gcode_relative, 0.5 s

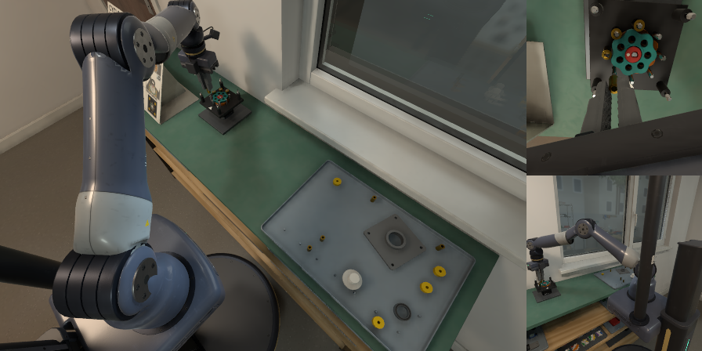R 540 421 142, 0 -1 -100, 35 -93 1, 10. Base. Camera 207 -234 691, 32 40 -86, 70 -71 -7

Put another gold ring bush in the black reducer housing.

G91 G1 X0.0 Y-0.3 Z-24.0 A0.0 B0.0 C0.0 S0.0
